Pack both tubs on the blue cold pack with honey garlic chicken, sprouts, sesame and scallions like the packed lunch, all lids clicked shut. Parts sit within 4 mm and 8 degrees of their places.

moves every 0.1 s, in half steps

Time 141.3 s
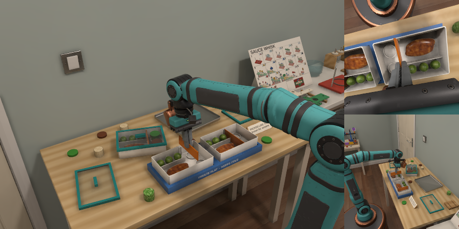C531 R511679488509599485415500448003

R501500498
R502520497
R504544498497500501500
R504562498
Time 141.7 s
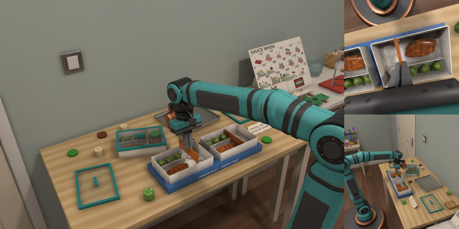C531 R511683487509598485415500448003

R503564499
R501552498
R501534498
R501516498
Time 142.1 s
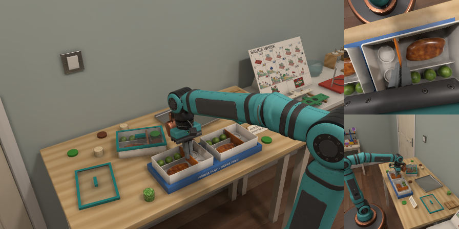C531 R511692487509598484415499448003

hold
R501500498
hold
hold
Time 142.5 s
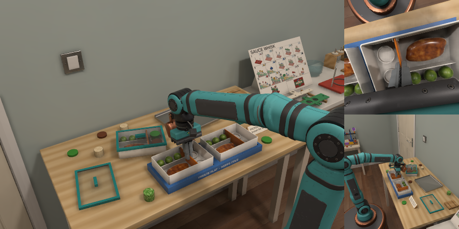C531 R511692487509598484415499448003

hold
hold
R502500501
hold
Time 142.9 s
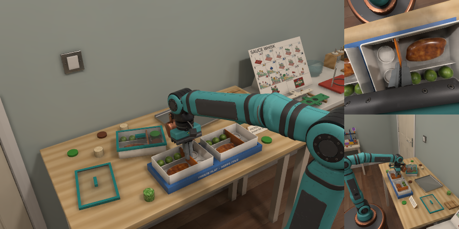C531 R511692488509598484415499448003

hold
R503500499500500500511
hold
hold
